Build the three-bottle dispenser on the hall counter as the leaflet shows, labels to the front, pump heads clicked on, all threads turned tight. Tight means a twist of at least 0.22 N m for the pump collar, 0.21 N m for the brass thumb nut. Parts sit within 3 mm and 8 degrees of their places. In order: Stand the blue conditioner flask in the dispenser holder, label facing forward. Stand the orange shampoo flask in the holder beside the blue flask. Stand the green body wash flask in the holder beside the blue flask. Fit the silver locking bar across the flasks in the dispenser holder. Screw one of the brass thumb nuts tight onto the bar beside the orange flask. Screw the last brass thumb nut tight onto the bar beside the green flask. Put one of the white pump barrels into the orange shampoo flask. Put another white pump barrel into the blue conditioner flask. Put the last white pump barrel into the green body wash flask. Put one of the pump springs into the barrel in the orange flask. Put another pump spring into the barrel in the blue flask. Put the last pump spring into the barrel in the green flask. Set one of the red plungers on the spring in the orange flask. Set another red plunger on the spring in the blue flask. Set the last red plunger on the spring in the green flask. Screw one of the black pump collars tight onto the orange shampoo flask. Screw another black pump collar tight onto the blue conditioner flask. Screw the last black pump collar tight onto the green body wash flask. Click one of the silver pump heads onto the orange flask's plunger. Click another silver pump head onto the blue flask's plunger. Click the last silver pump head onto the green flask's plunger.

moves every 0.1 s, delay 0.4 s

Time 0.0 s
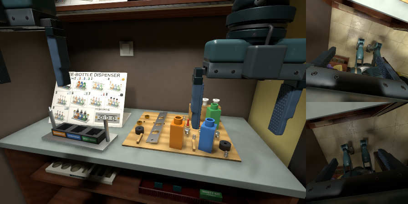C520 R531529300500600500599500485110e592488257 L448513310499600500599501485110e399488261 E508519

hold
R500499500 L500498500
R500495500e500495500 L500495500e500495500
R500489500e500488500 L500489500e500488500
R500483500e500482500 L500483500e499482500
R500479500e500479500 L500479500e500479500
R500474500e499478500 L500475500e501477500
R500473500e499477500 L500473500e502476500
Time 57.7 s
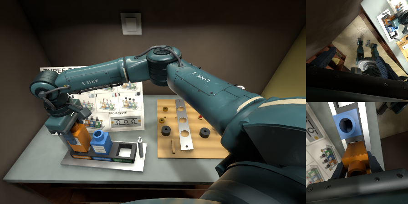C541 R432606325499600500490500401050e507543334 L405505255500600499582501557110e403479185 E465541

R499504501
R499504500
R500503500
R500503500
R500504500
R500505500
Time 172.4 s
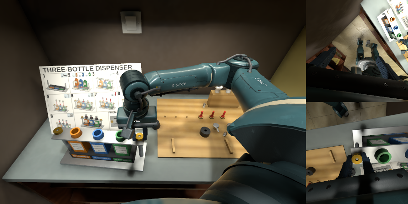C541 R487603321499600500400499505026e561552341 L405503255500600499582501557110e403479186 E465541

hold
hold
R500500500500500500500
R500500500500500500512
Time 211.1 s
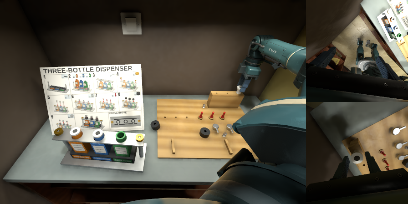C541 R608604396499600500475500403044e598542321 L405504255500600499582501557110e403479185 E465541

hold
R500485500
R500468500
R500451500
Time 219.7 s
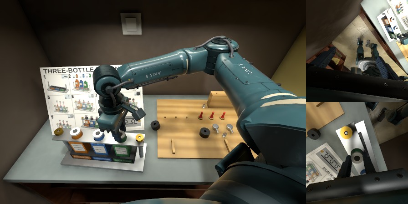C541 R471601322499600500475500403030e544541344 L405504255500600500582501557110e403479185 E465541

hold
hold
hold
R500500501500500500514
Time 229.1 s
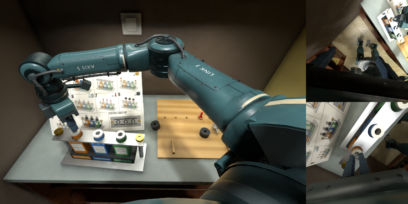C541 R432595325499600499572500430013e507537335 L405504255500600499582501557110e403479185 E465541

R500502500
R500502500
R500503500
R500503500
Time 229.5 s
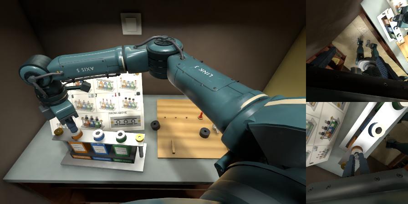C541 R431596325499600499572500430013e507538334 L405504255500600499582501557110e403479185 E465541

R500503500
R500504500
hold
hold
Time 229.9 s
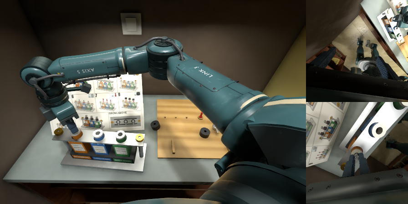C541 R431598325499600499572500430013e507538334 L405504255500600499582501557110e403479185 E465541

hold
R500500500500500500510
R500500500500500500507
hold
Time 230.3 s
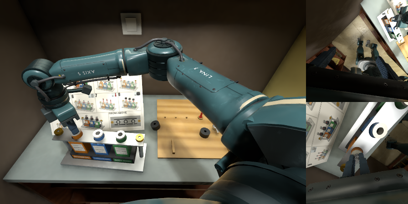C541 R431599325499600499572500430013e507539334 L405504255500600499582501557110e403479185 E465541

hold
hold
hold
R509492504500501500500
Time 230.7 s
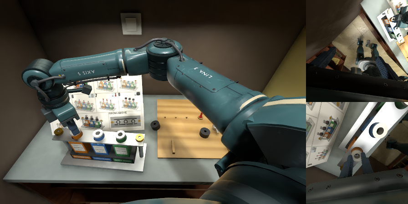C541 R431599325499600499572500430020e507539334 L405504255500600499582501557110e403479185 E465541

R521485510500502500500
R538487519500504500500e538490516
R551495525500506500504e550493518
R558502529500507500500e557496516
R559505529500506499500e560501512
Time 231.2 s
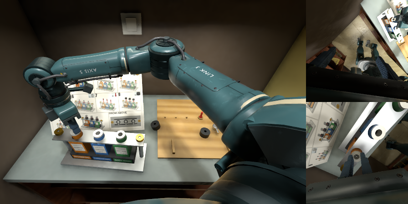C541 R435596327499600499571500429020e511537336 L405505255500600500582501557110e403479185 E465541

R560507529499506499500e559503507 Le500499500
R560508529500507499500
R559510528500507499500
R559509529500506500500
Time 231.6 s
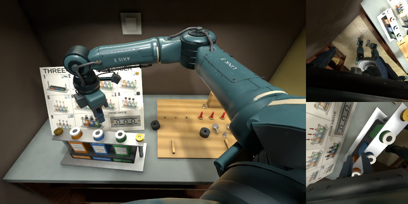C541 R454595337499600500565501424024e527535342 L405504255500600499582501557110e403479185 E465541

R559512529500506500500
R560512529500506499500
R559513528500506499500
R558514528500507499500
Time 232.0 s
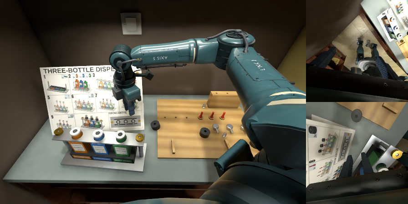C541 R482599350499600499557500418024e558537342 L405504255500600499582501557110e403479185 E465541

R559514529500507500500
R559515529500506500500
R559515529500506500500e528499484
R558515528500506499500
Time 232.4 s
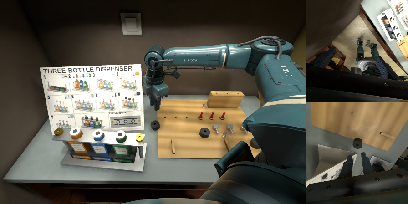C541 R506604362499600500549500413024e577540336 L405504255500600500582501557110e403479185 E465541

R558515529500507499500
R559516529500507499500
R557515528500506500500
R555514527500506500500
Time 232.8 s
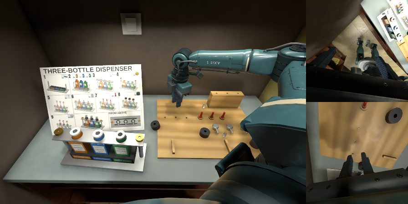C541 R528610373499600499542500409024e587541330 L405504255500600500582501557110e403479185 E465541

R549513524501505500500
R541512520501504500500
R530511515500503499500
R519510510500502499500
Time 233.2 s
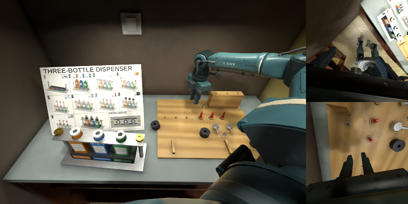C541 R552616385499600499533500406024e593542325 L405504255500600500582501557110e403479185 E465541

R508506505
R504502501
hold
hold
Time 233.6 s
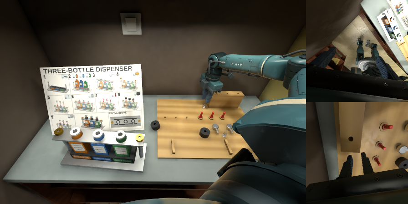C541 R568622393499600499528500404024e593544326 L405504255500600500582501557110e403479185 E465541

hold
R498512499
R496523498
R497525499
R499521500
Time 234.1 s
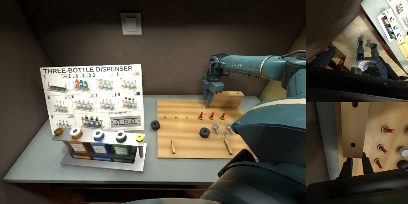C541 R569622393499600500528500404024e593544326 L405504255500600500582501557110e403479185 E465541

R500512500
hold
hold
R500500500500500500485
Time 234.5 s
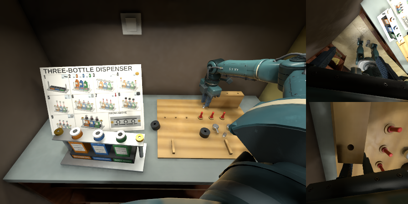C541 R568629393499600500528500404024e591546327 L405504255500600499582501557110e403479185 E465541

R500500500
hold
hold
hold
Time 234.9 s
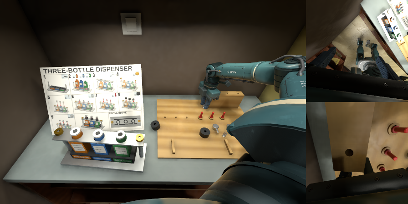C541 R568632393499600500528500404024e590547327 L405504255500600499582501557110e403479185 E465541

hold
R493489496
R484477491
R470471482
R459471475500501500500
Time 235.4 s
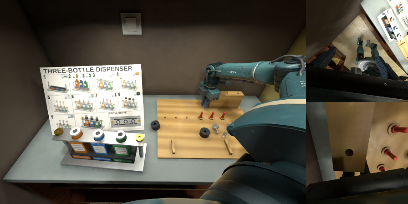C541 R568632393499600500528500404013e590547327 L405504255500600499582501557110e403479185 E465541

R450473470
R447477468e500492502
R445480467
R445481468
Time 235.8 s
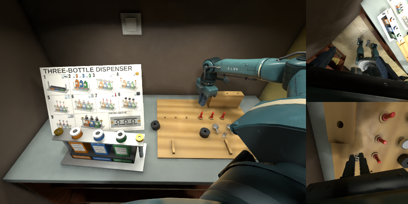C541 R559623388499600500528500404013e593544325 L405504255500600499582501557110e403479185 E465541

R445482467
R446483468
R445482467500500501500
R445482467e472495519
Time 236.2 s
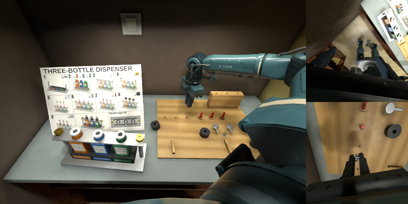C541 R537614374500600500527500404013e593541325 L405505255500600499582501557110e403479185 E465541

R445482467e467492518
R446482468
R446483468
R445483468
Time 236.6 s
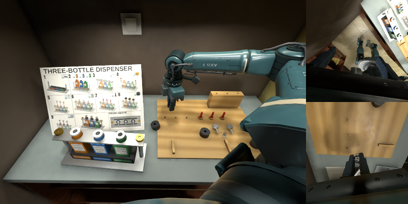C541 R512605359499600500527500404013e583540333 L405505255500600499582501557110e403479185 E465541

R445483467
R445484467e445489510
R446486468e443490506
R447489468e443493502
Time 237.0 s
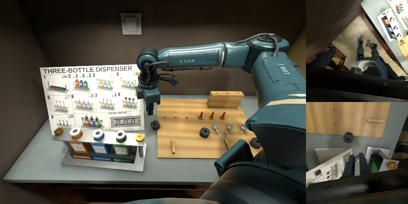C541 R490598345500600500527500404013e565537340 L405504255499600499582501557110e403479185 E465541

R453494472
R461500476
R472506484
R483509490
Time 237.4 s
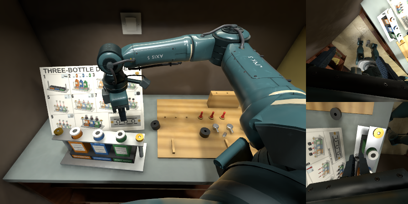C541 R467592332500600500527500404013e542534343 L405504255499600499582501557110e403479185 E465541

R492507495
hold
hold
hold
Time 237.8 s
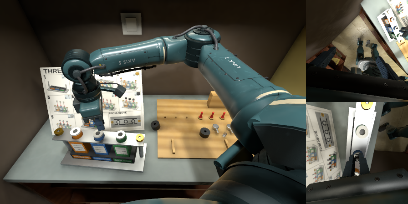C541 R455594324500600499527499404013e529535342 L405505255500600499582501557110e403479185 E465541

hold
R499500500
R497501500
R495502500
R495503500
R496504500
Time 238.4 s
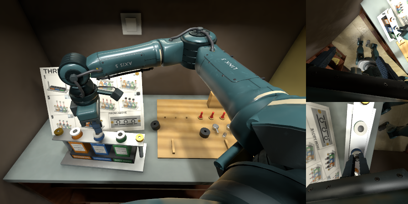C541 R454594323499600499527499404013e528535342 L405505255500600499582501557110e403479185 E465541

R498504500
R499503500
R500502500
R500502500
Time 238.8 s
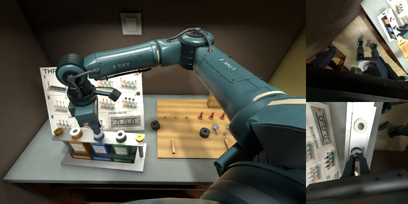C541 R452595323499600499527499404013e526535342 L405505255500600499582501557110e403479185 E465541

R500502499
R500502500
R500503500
R500503500
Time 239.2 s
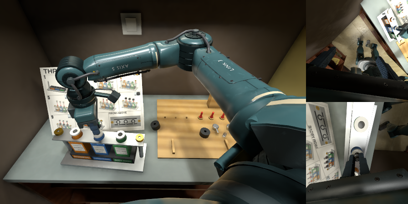C541 R452596323499600499527499404013e526536341 L405505255500600499582501557110e403479185 E465541

R500503500
R500504500
hold
hold
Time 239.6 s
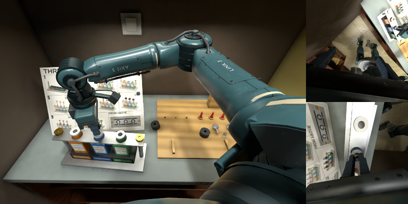C541 R452597323499600499527500404013e526537341 L405505255500600499582501557110e403479185 E465541

hold
R500500500500500500510
R500500500500500500507
hold
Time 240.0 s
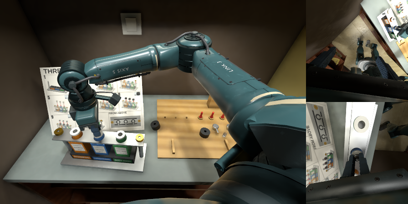C541 R452599323499600499527499404013e526537341 L405505255500600499582501557110e403479185 E465541

hold
hold
hold
R510492501
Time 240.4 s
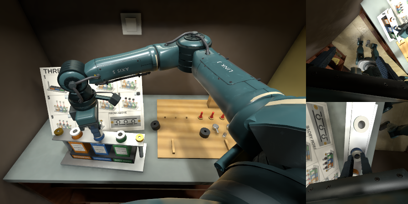C541 R452599323499600499527499404020e526537341 L405505255500600499582501557110e403479185 E465541

R523484504500499500500
R542487508500498500500
R558496511500498500504
R566502512500498500500
R568504512500497500500e569500493
R567507511500497499500e569501487
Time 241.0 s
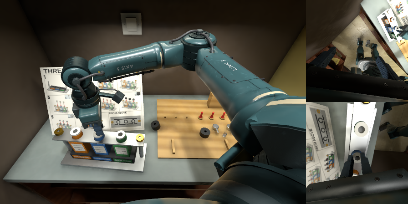C541 R456596324499600499528500404020e530536342 L405505255500600499582501557110e403479185 E465541

R567509511500497499500e570504480
R567512512500497499500
R566515511
R566517511499498499500
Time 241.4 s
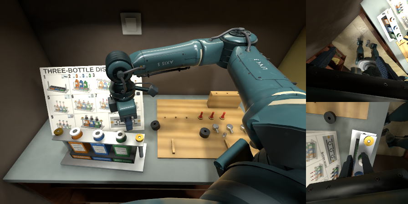C541 R482595329499600500531500405024e557535342 L405504255500600499582501557110e403479185 E465541

R566518511500497500500
R565519512500497500500
R566520512500497499500
R565520512500497499500
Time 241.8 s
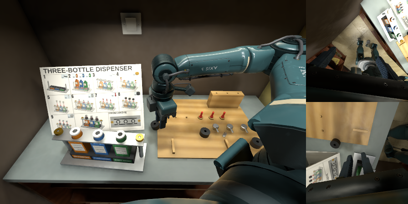C541 R512600334499600500535500406024e591539327 L405504255500600499582501557110e403479185 E465541

R565520511
R565519511500498500500e523498457
R563518511500497500500e517499463
R556517510500497499500e511500472
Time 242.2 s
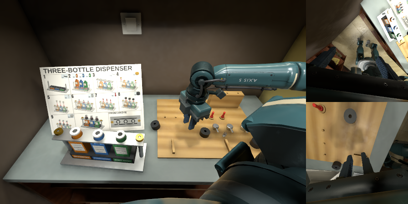C541 R539608339499600500539500408024e609540306 L405504255500600500582501557110e403479185 E465541

R547515509500498499500e507499480 Le500499500
R533513506
R522511504500499500500
R510507502
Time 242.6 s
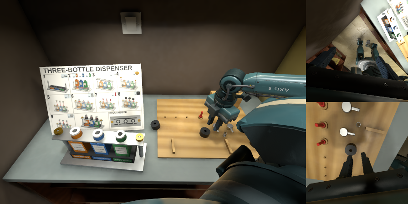C541 R563615344498600500541500409024e616539293 L405504255500600499582501557110e403479186 E465541

hold
R500500500
hold
hold
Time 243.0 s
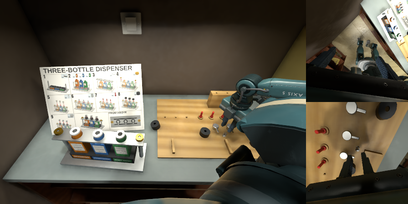C541 R579621347499600500543500410024e618539288 L405504255500600499582501557110e403479186 E465541

R502512500
R504522500
R503525500
R501520500
R500511500
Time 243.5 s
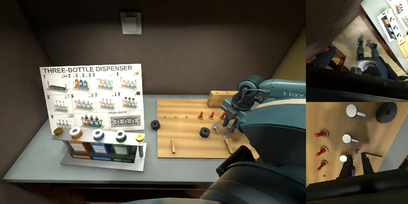C541 R579622347499600500543500410024e618539288 L405504255500600499582501557110e403479185 E465541

R500504500
hold
R500500500500500500485
hold
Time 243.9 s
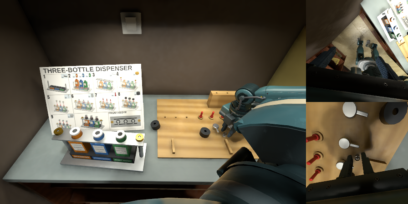C541 R580631347499600500543500410024e617539291 L405504255500600499582501557110e403479185 E465541

hold
hold
hold
hold
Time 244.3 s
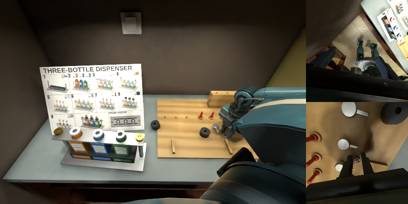C541 R580632347499600500543500410015e616539292 L405504255500600499582501557110e403479185 E465541

R500484500
R497468499e506500484
R483458496e504502487
R465457493e502502498
R449464490e496502513
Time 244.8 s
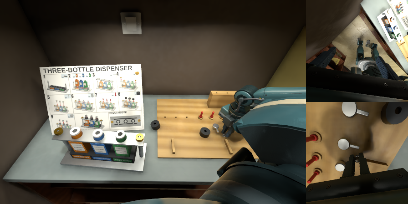C541 R580631347499600500543500410013e616539292 L405504255500600499582501557110e403479185 E465541

R438473488500500500500e491502528
R434480487e485502538
R433482486
R433482486
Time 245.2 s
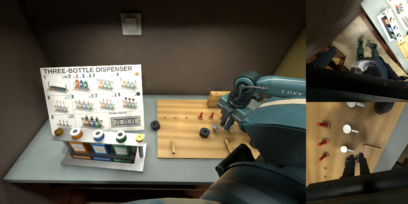C541 R570615345499600500543501410013e618540288 L405505255500600500582501557110e403479185 E465541

R434482486
R433482486
R433483486
R433483486e441492549 Le500500499
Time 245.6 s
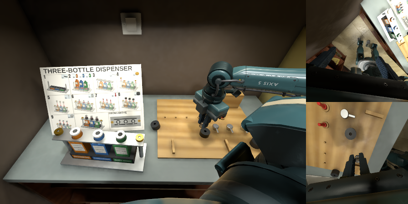C541 R540605338499600500544500410013e609540307 L405504255500600499582501557110e403479185 E465541

R434484486e437489542
R432485486501500501500e430488536
R433488486
R440491487
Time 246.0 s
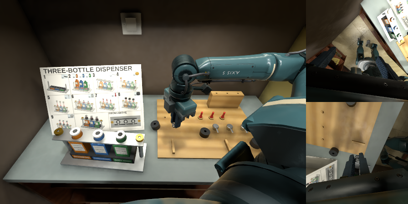C541 R513598332500600499544500410013e588539329 L405504255499600499582501557110e403479185 E465541

R450496489
R464503492
R477507495
R490506498
